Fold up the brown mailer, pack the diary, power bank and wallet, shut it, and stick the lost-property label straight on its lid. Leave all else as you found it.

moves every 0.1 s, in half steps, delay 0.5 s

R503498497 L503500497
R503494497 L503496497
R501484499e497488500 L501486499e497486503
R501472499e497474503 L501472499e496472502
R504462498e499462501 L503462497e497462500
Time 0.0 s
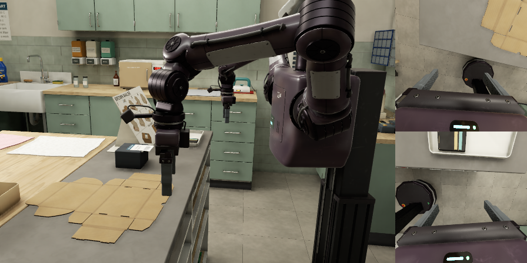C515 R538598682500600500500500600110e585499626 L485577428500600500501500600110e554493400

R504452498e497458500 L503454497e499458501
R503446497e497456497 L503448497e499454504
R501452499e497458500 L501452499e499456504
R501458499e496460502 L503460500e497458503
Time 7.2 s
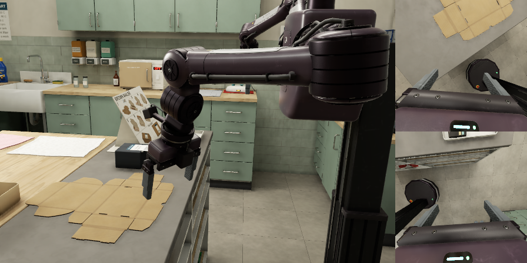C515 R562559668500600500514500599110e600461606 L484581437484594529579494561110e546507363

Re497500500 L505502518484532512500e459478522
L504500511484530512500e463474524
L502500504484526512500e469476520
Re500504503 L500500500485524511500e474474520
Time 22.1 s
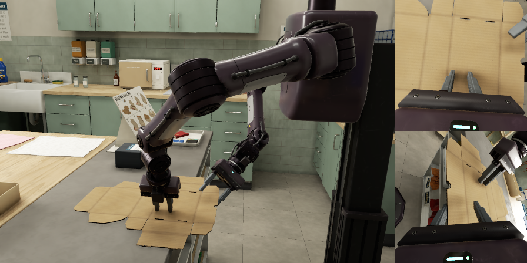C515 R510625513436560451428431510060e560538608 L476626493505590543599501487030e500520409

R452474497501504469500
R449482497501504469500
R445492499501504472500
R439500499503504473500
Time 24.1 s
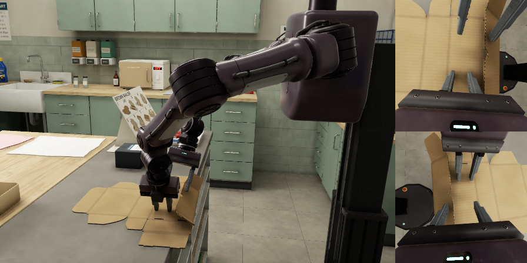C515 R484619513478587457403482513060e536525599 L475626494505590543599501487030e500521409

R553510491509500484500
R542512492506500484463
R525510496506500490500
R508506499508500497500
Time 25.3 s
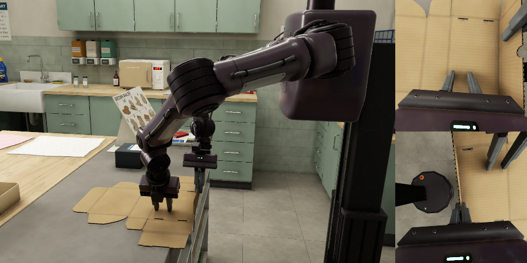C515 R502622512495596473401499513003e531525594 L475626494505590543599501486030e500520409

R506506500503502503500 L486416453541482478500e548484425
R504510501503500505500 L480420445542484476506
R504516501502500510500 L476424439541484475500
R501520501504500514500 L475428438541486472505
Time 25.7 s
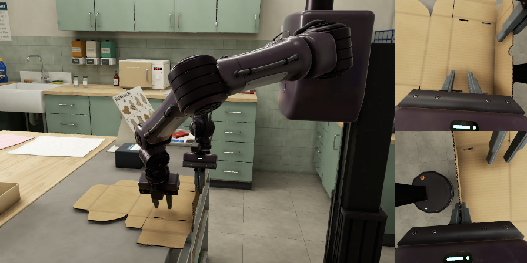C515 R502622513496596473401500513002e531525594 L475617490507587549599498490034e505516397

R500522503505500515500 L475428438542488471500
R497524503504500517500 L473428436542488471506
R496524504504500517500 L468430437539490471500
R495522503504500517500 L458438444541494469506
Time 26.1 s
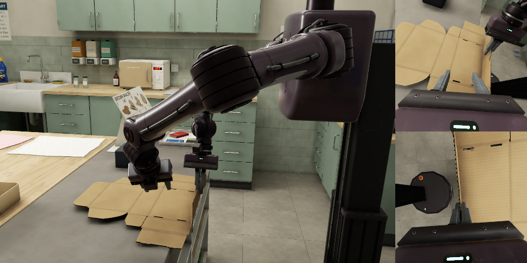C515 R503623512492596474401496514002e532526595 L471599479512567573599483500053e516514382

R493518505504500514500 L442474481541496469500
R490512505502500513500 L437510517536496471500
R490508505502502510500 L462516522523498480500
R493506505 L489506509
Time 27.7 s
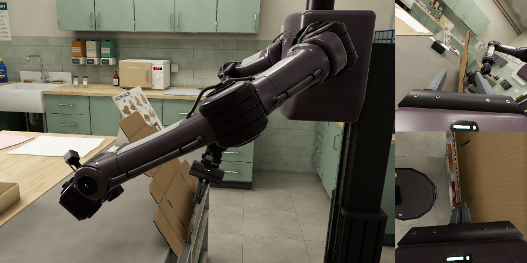C515 R501631512470593478405472513002e536531596 L453580463517506598582443489070e517528386

L516506570
L514504566
L510502541
L505500512499500501497
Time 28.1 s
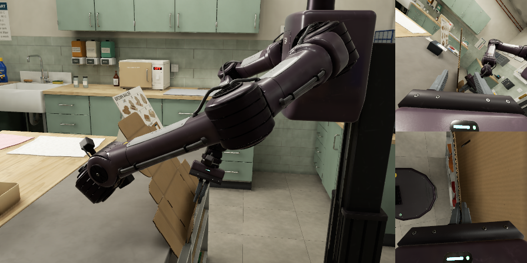C515 R501630512469593478405472513002e536531596 L458577476518508598584447489062e518529386

R497500503501500501500
hold
L501498501500500500460
L501498501500500500460
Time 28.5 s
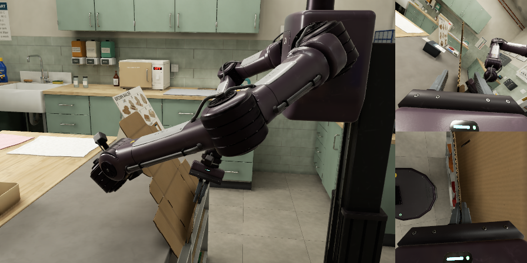C515 R501631512470593478405472513002e536531596 L461578491518508598584447489062e516533390

L501498501500500500460
L503500500500500500469
hold
hold
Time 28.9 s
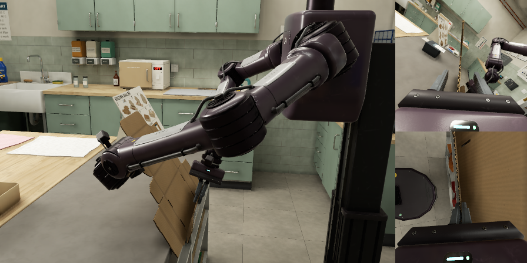C515 R501631512469593478405472513002e536531596 L461578491518508598585448489052e516533390

hold
hold
hold
hold
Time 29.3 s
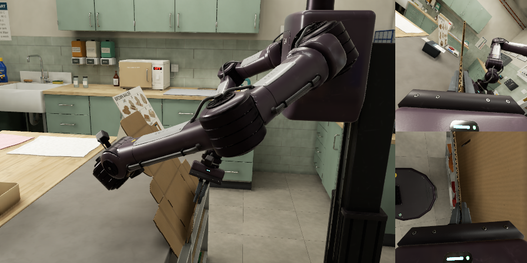C515 R501631513469593478405472513002e536531596 L461578491518508598584448489003e516533390

L503498503
L506496502e496492499
Re493496496 L506496502
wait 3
R503494500500500494500 L497506500502500510500
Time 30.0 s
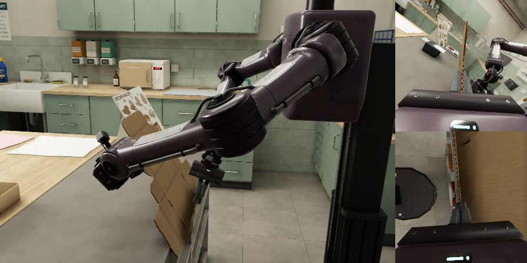C515 R501631513469593478405472513002e536531596 L461578491518508598585448489002e516532390

R508488499498500487500 L491514498504500520500
R508482499497500482500 L491524498504500522500
R507478498497502482500 L496532496503500524500
R504474496496502483500 L505538494502500528500
R500470497495502485500 L519544493502500531500
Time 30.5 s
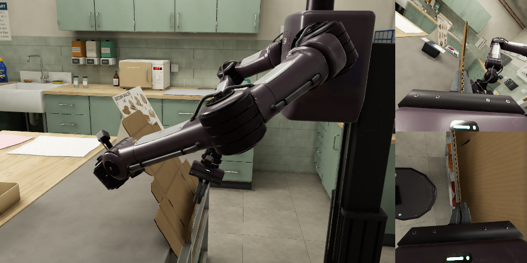C515 R501631513470593478405472513002e535531596 L461578491518508598585449488002e516532390

R494468498493504486500 L534548492502502531500
R490470499495506488500 L545548492502504528500
R490482499497506495500 L550534491502504525500
L550518488504506520500
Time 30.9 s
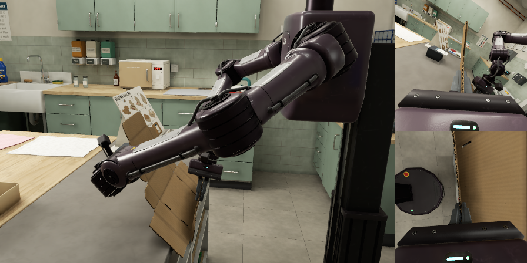C515 R504628513484596478402487512002e533529594 L458583490515506599593466488002e515534392

R492502501500506503500 L546512490505506510500
L539514489
L525512490
L509510492
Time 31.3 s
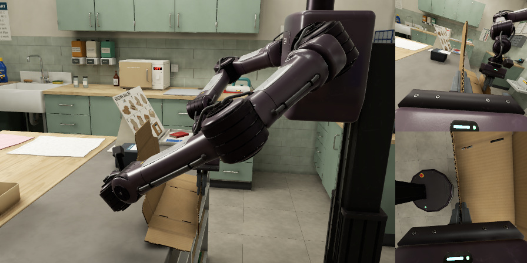C515 R504622512498597474401501511003e531526594 L465592489511508599599493489002e519536389

L494508495
L483504495
L483506495
L491508495
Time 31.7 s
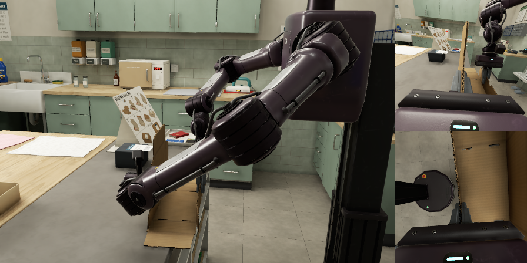C515 R504622512498596474401501511003e531526594 L472593488511508599599500489003e521535386

L500512494
L502514494
L505516494
hold
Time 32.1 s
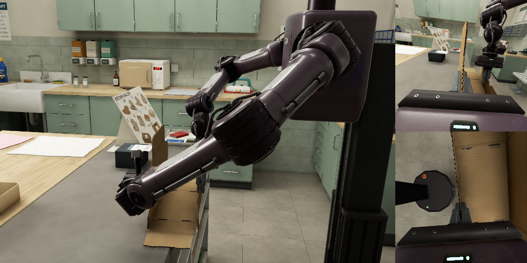C515 R504622512498596474401501511003e531526594 L468593488511508599599498489003e520536388

hold
R492504501503506503522 L507512493
R492500501 L507510493
R492482503
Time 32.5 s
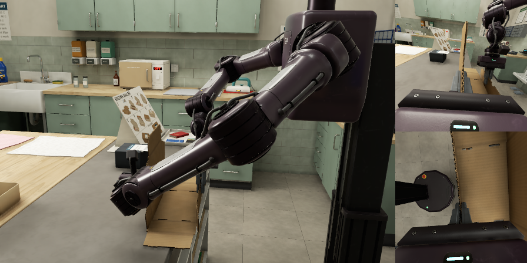C515 R504622512498596473401501511003e531526594 L467593489512508599599499489003e519536389

R498460506 L508510494
R503446505e501470514
R505448507e501472511
R504468504e499482504
R501490501
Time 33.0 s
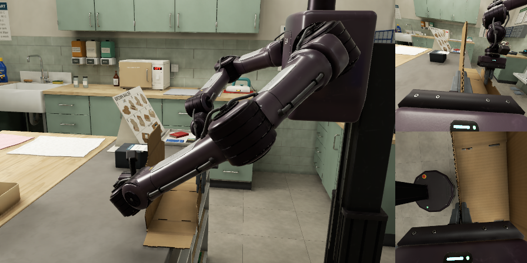C515 R503621513497597474401500512017e531525594 L467593488512507599599498488002e519537389

hold
hold
hold
hold
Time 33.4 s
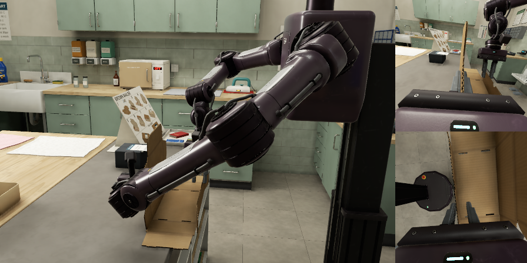C515 R503611514496597475401499514025e532520597 L467593488513506599599498487002e519536389

R503496500
R504496498
hold
hold
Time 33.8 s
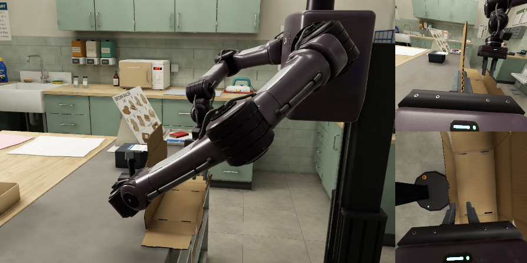C515 R503611514496597475401500514025e532520597 L467593488513506599599498487002e519536389

R483494531492518501475
R467490562483538501500
R463488574479544500500
R462488573479542497500
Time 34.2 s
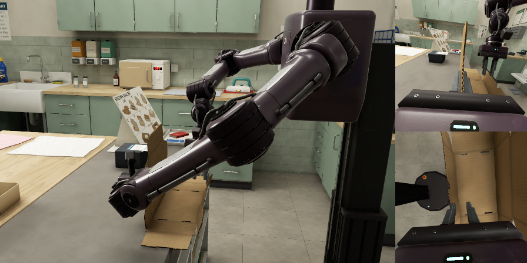C515 R504610514496597475401500514025e532520597 L467593488513506599599498487002e519536389

R460488572477542496500
R460488569477542496500 L507510495
R460488569477540496500 L510510495
R460488569476540494500
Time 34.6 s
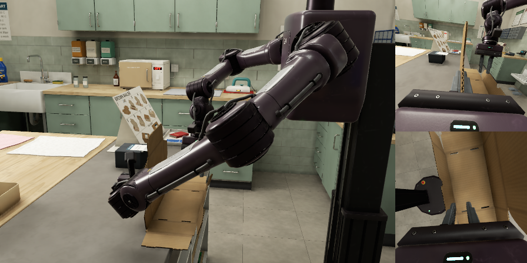C515 R499609522491594468405501532025e543519607 L467593488513506599599498487002e519536389

R462488570473538492500 L510510495
R462492568474538490500 L510510495
R453506547474538490500
R452528519470536489500e480520490
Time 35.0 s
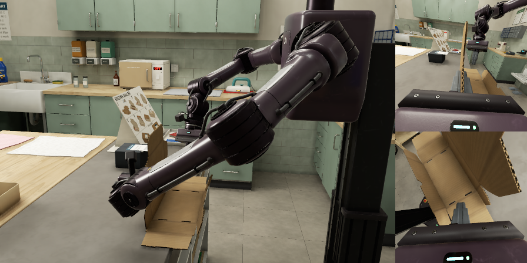C515 R488606540480587455423514562000e557517614 L467593488513506599599498487002e519536389

R456542483470534489500e471534482
R466550454471534488500
R479552436469532486500 L507510495
R492544434471530488500
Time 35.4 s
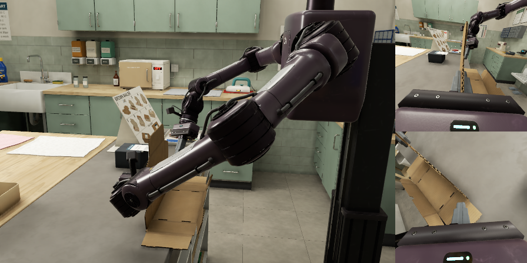C515 R480604554472580447443531576000e563518616 L468593488513507599599499487002e519536388

R520528459481518491500
R544514486
R552506490
R551504476
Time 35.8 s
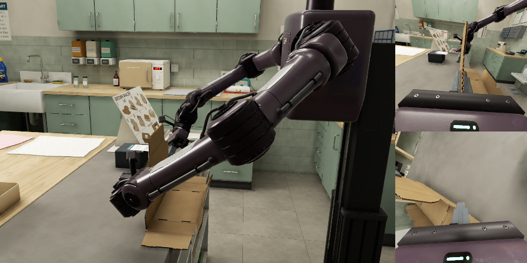C515 R471614549465569437468554578000e557527612 L468593488513506599599498487002e519536388

R542504462
R534506453 L502510494500498497500
R525508447e490510494
R514506445
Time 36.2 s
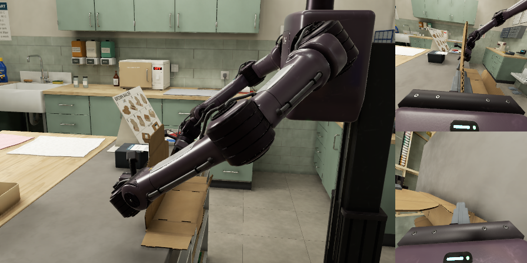C515 R476620542461564434479564574000e562531612 L468593488514507599599498486002e519536389

R497500446
R484498449 L504510496
R468494458
R464486468503498503510
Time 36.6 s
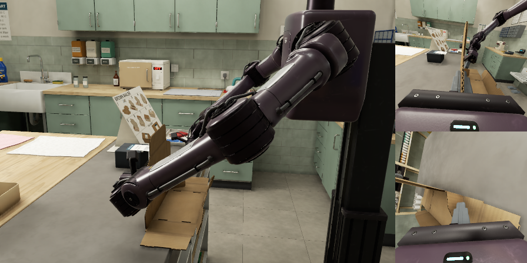C515 R485621533461564434479564574000e563532612 L468593488515507599599498485002e519536389

R489466488518488510509
R523444504534474519516
R545438513540468524500
R556448512541466523523
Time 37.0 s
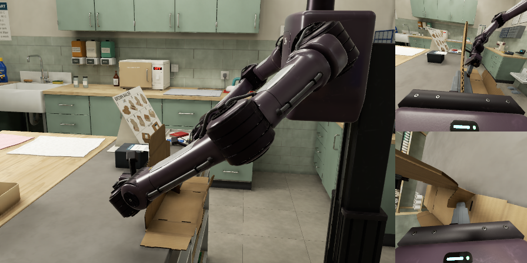C515 R483622522461564433479564574000e558536608 L468593488514507599599498486002e519536389

R567470509541464520500e510464516
R576490508541462520516e511474512
R580500506541462517500e512484511
R581502508538462515508e510488506
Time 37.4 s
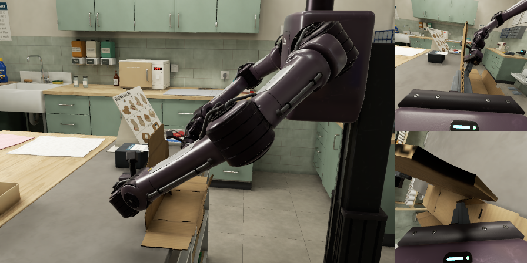C515 R483613520462571440463548580002e558529611 L468593488514506599599498486002e519536388

R581504508539460513500
R581504508538458512508
R580504506537458509500
R580504506539458508508
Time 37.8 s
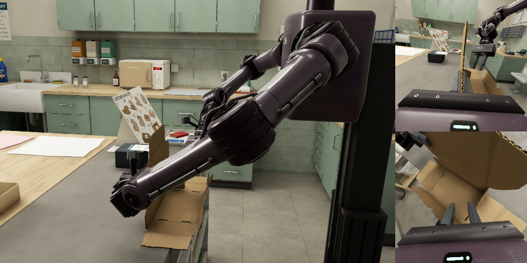C515 R498607523465582454436514575031e561523615 L468593488514506599599498486002e519536388

R578508505537456506500
R571518507534458504507e468516485
R543542506523472501500e473518482
R509564505513486501508
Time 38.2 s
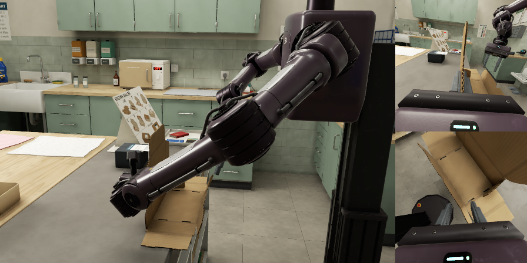C515 R518608525469590471413485547047e562522615 L468593488514506599599499486002e519536389

R490574505
R481570507
R470542524500500500500
R461512541
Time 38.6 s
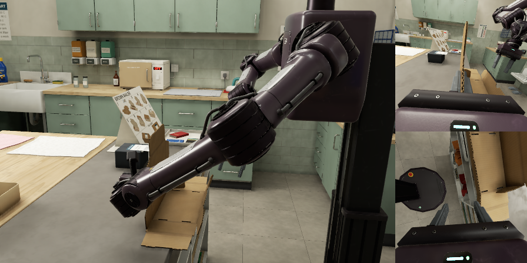C515 R532611526471594483405474517062e558525613 L468593488514506599599499486002e519536389

R454502542
R450500533499500499500
R446494513498500493500
R446488492499500486500e445496478
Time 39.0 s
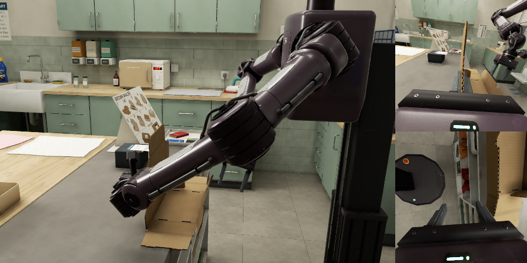C515 R528627529472595486404474512070e557529611 L468593488514506599599498486002e519536389

R453482472497500476500e426498463
R463478457497502470500
R480482445498502475500
R492486437497500482500
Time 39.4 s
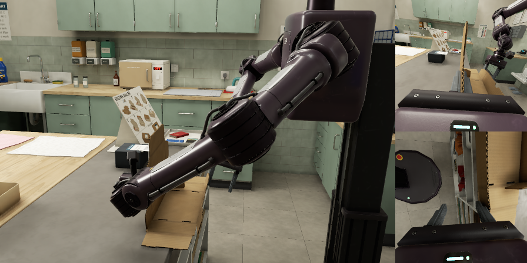C515 R518627536473595486404475512069e556526612 L468593488513507599599499487002e519536388

R497490434498500490500
R499492438500500497490
R496496462
R494498489500500500460
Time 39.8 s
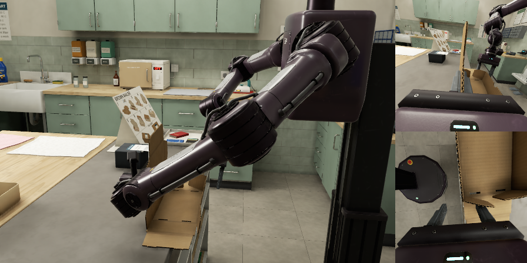C515 R509624530491598484401493513070e541527603 L468593488513506599599498487002e519536388

R494500500500500500460
R500500503500500500460
R501500501500500500468
hold
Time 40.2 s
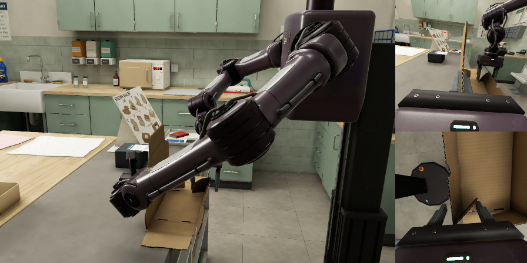C515 R508622516497598483401500513070e533530594 L468593488514506599599498486002e519536389

hold
hold
hold
R503500500500498500511
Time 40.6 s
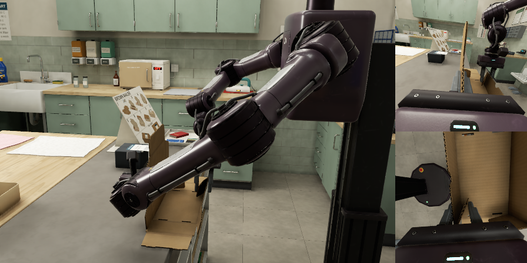C515 R507622516497599483401500513019e532530593 L468593488514507599599499486002e519536388

hold
hold
hold
hold
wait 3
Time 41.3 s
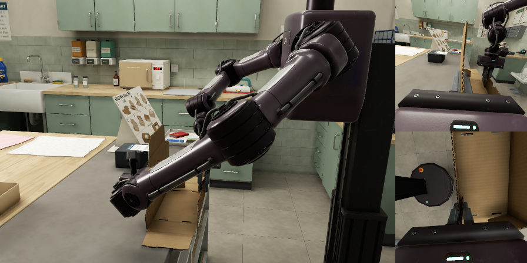C515 R506622516497599483401499513009e533530593 L468593488514507599599498486002e519536388

hold
hold
hold
R500500500500500500497
R500500500500500500509
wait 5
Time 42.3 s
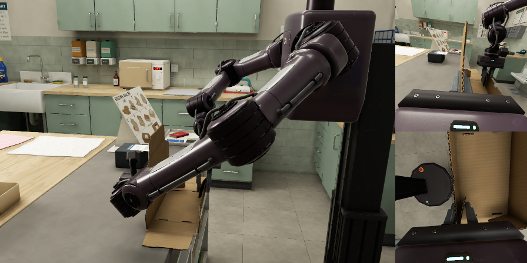C515 R506622516498599483401500513020e532530593 L468593488514507599599498486002e519536388

R503494500
R503470500
R501444501e493472507
R501434501e492466509
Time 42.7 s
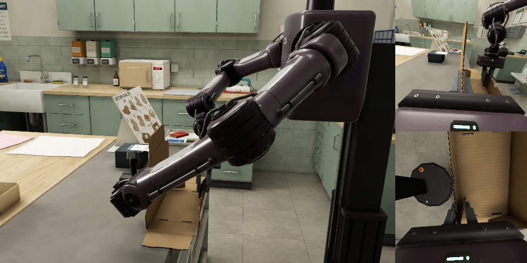C515 R506622516498599483401500513020e532530593 L468593488514506599599498486002e519536388

R503438500e493470507
R501462501
R500488500
hold
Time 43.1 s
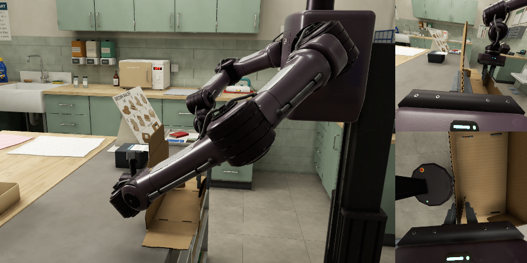C515 R507614516497599483401499513020e532527594 L468593488514506599599498487002e519536388

hold
hold
hold
hold
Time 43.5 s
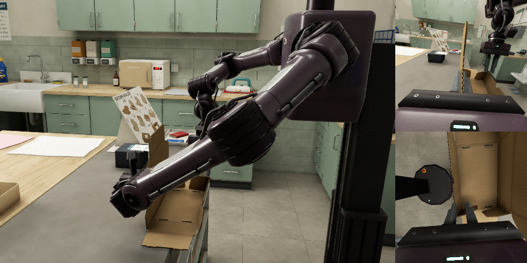C515 R507607516497599483401500513019e531522595 L468593488514506599599498486002e519536388

hold
R513498530489526501480
R524498564479554500500
R529498579476562497500
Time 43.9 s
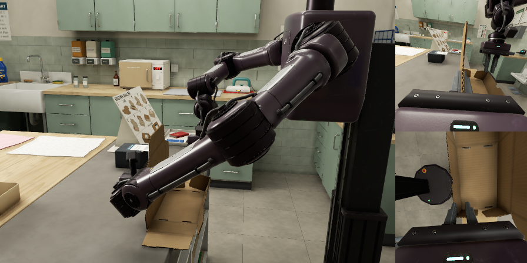C515 R506607516498599483401500513019e531523595 L468593488514506599599498486002e519536388

R530498577474560496500
R526500574471558493500
R521502572470558492500
R517512571470556489500
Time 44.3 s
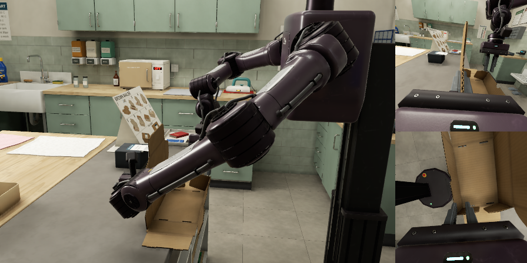C515 R509607522494597476405502532019e542523605 L468593488514506599599498486002e519536388

R510520570468554488500
R503530569468552485500
R498540565465552482500
R491548559463552481500
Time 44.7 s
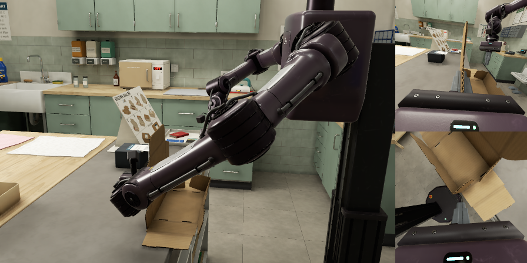C515 R514607540484591461430517569000e571517619 L468593488514507599599498486002e519536388

R487550557463550478500
R486550555462546477500
R486550546465542479500
R488546508479526487500
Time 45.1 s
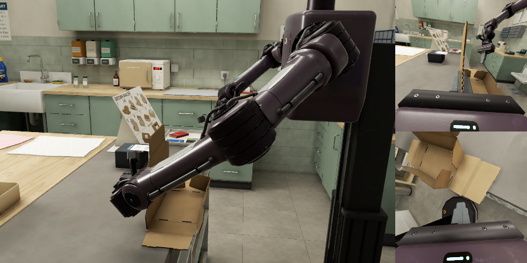C515 R515614555475582448466544583000e585512621 L468593488514507599599498486002e519536388

R488540468e463534491
R486538450500500500500
R486528450
R495488466
